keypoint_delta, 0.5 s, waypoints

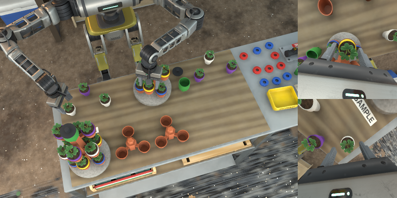R -429 1214 567, 14 99 -4, -24 0 -97, 72. L -32 1158 639, -4 99 -13, -97 0 24, 66. Base. Camera 1325, -2 90 44, 100 3 0

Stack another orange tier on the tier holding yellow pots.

R500500500 L518442480494497479494497479 B500500500
